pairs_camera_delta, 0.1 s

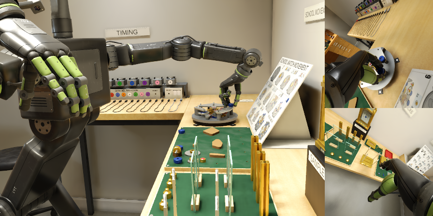R -173 -4 482, 5 98 22, 93 3 -36, 96, tips 15 -12 123, 21 106 124, 4 106 125, -13 107 122, -28 104 102. L 300 -22 1324, 5 98 21, 74 10 -66, 19, tips 15 -29 125, 24 -62 126, 6 -64 125, -10 -41 66, -21 -39 59. Base. Camera 344, -5 -98 -21

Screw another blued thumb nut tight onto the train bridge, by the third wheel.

R: position x=+0 y=+0 z=+0 | L: position x=+0 y=+0 z=+0 rotation rx=+1.3 ry=+24.0 rz=+5.4 grip=-17 thumb thumb_x=+0 thumb_y=-11 thumb_z=-4 index index_x=-1 index_y=+5 index_z=-2 middle middle_x=-1 middle_y=+4 middle_z=-2 ring ring_x=+0 ring_y=+0 ring_z=-3 little little_x=+1 little_y=-1 little_z=-2 | base forward=+0 left=+0 turn_left=+0.0
